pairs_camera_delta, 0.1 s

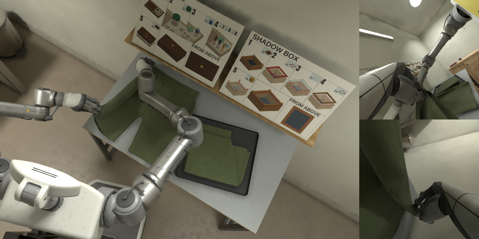R -151 -277 1626, 43 -20 88, -72 -66 20, 0, tips 19 52 131, 29 62 136, 7 55 133, -11 55 131. L -376 -39 1394, 71 31 63, -70 18 69, 0, tips 17 -40 136, 25 -54 136, 10 -56 137, -11 -51 131. Base. Camera 2322, 8 -34 -94

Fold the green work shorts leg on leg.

R: position x=+17 y=+9 z=-5 rotation rx=+0.6 ry=+0.7 rz=-0.2 grip=+1 thumb thumb_x=+2 thumb_y=+22 thumb_z=-11 index index_x=-7 index_y=-20 index_z=-9 middle middle_x=+0 middle_y=-3 middle_z=-2 ring ring_x=+0 ring_y=+1 ring_z=+0 | L: position x=+26 y=+10 z=-15 rotation rx=+0.3 ry=-0.8 rz=+1.9 thumb thumb_x=+5 thumb_y=-39 thumb_z=-18 index index_x=-5 index_y=+20 index_z=-9 middle middle_x=-4 middle_y=+14 middle_z=-7 ring ring_x=+0 ring_y=+0 ring_z=+0 | base forward=+0 left=+0 turn_left=+0.0
